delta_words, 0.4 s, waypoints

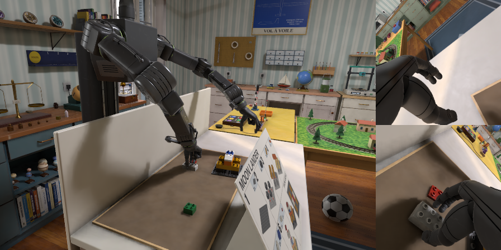R 25 448 967, 0 100 0, 41 0 91, 40, tips 13 12 105, 20 64 105, 6 65 105, -8 34 55, -18 33 50. L 317 331 1128, 0 100 0, -96 0 28, 56, tips 13 -5 104, 20 -73 105, 5 -73 105, -9 -33 56, -18 -32 50. Base. Camera 481, 1 27 96, 100 -3 0

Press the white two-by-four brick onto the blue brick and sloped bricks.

R down 5 near 1 tipaway 0 close 13t500506500i500492500m500493500l500500500 L right 1 down 1 tipaway 0 close 1t500500500i500500500m500500500r500500500l500500500 B500500500
